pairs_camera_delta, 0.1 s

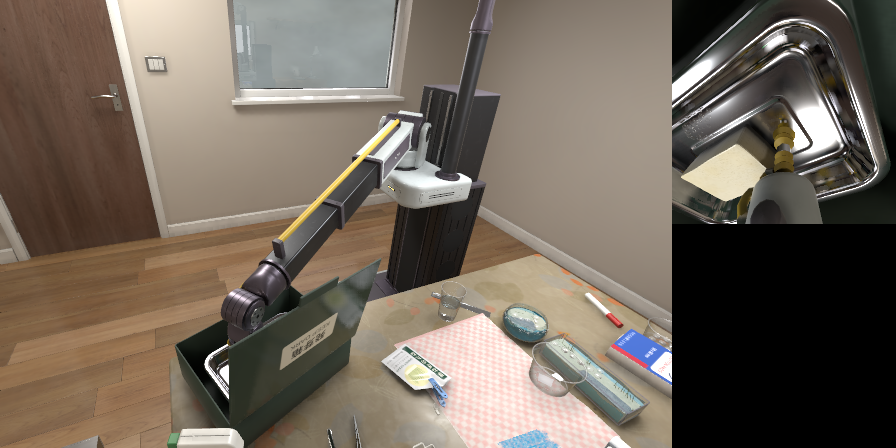R -192 334 761, -6 87 49, -89 18 -42, 0. Camera 1420, 5 -87 -49

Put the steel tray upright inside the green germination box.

position x=-1 y=+11 z=+6 rotation rx=+0.1 ry=+0.1 rz=-0.2
